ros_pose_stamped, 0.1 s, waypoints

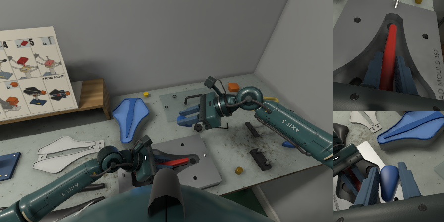R 456 -55 1013, 15 81 -57, 98 -19 -1, 31. L 359 -5 878, 20 -79 -58, -97 -25 0, 20. Base. Head 0 47. Camera 109 0 1420, 68 0 -73, 0 -100 0
right_pose: {position: {x: 0.4564, y: -0.0553, z: 1.0135}, orientation: {x: -0.684, y: -0.564, z: -0.354, w: 0.300}}
right_gripper: {position: 0.0307}
left_pose: {position: {x: 0.3593, y: -0.0049, z: 0.8776}, orientation: {x: 0.703, y: -0.545, z: 0.360, w: 0.281}}
left_gripper: {position: 0.0202}
base: {forward: 0.0000, left: 0.0000, turn_left: 0.000}
head: {pan: -0.001, tilt: 0.820}

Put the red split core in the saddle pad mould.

right_pose: {position: {x: 0.4566, y: -0.0552, z: 1.0139}, orientation: {x: -0.681, y: -0.564, z: -0.356, w: 0.302}}
right_gripper: {position: 0.0000}
left_pose: {position: {x: 0.3586, y: -0.0048, z: 0.8702}, orientation: {x: 0.704, y: -0.545, z: 0.359, w: 0.280}}
left_gripper: {position: 0.0000}
base: {forward: 0.0000, left: -0.0002, turn_left: 0.000}
head: {pan: -0.004, tilt: 0.819}
